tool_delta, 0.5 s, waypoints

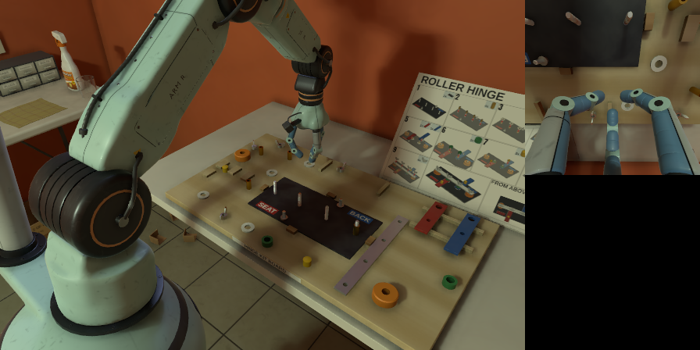R 103 548 879, 0 100 -1, -31 1 95, 27, tips 0 -22 146, 19 11 146, -18 11 147. Base. Camera 650, -2 57 82, 100 4 0

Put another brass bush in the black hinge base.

R506605507501501500501t500500500i500501500m500500500 B500500500
